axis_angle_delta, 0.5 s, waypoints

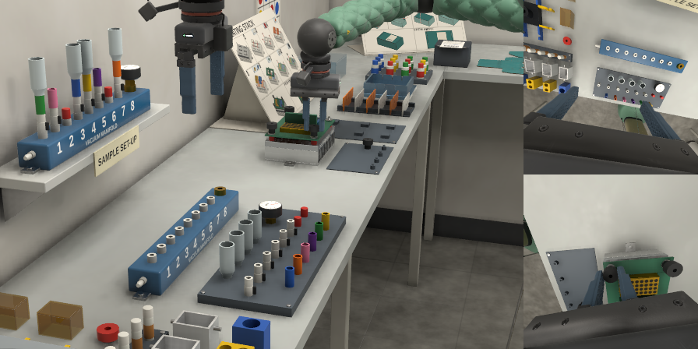R 681 -112 93, 0 0 -100, 99 15 0, 25. L 692 556 328, 0 0 -100, 0 -100 0, 110. Base. Camera 194 1803 678, 29 -90 -34, -95 -31 0

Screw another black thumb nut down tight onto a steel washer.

right position: 0.0 0.0 -0.1; rotation: 0.03 0.00 -1.00 10.2; gripper: 1.5
left position: 0.0 0.0 0.0; rotation: 0.84 -0.50 0.23 0.1
base: 0.0 0.0 0.0
